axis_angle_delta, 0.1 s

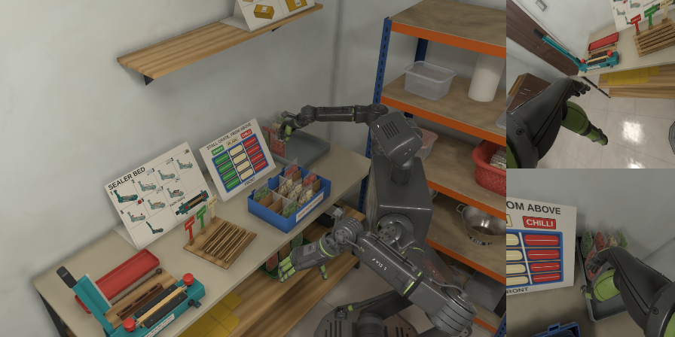R 459 -592 173, 31 16 -94, 42 -91 -1, 34, tips 15 22 124, 24 71 125, 6 72 125, -10 40 66, -21 39 59. L 307 358 345, 0 0 -100, -100 0 0, 96, tips 15 12 123, 21 -106 124, 4 -106 125, -13 -107 122, -28 -104 102. Base. Camera 289 1212 1361, 14 -79 -60, -99 -15 -4

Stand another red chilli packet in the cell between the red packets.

right position: 0.7 -1.7 0.0; rotation: -0.10 0.12 -0.99 8.6; gripper: 3.4; thumb: 0.0 0.1 0.0; index: 0.0 0.0 0.0; middle: 0.0 0.0 0.0; ring: 0.0 0.0 -0.1; little: 0.0 0.0 0.0
left position: 0.0 0.0 0.0
base: 0.0 0.0 0.0
